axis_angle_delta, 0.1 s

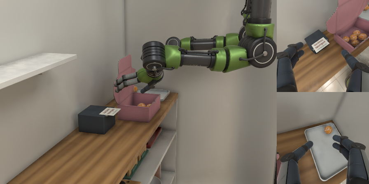R 582 -240 109, 60 -40 -69, -36 -91 21, 52, tips 0 -35 145, 12 34 147, -12 33 146. L 502 222 180, 72 -37 -59, -61 -74 -28, 101, tips 0 59 146, 12 -58 146, -12 -58 146. Base. Camera 124 1448 534, 26 -92 -28, -96 -27 -1

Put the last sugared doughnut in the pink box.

right position: 3.7 -5.4 -2.1; rotation: 0.16 -0.93 0.32 4.7; gripper: 5.2; thumb: 0.0 0.0 0.0; index: 0.0 0.0 0.0; middle: 0.0 0.0 0.0
left position: 0.0 0.0 0.0; gripper: 10.1; thumb: 0.0 0.0 0.0; index: 0.0 0.0 0.0; middle: 0.0 0.0 0.0
base: 0.0 0.0 0.0
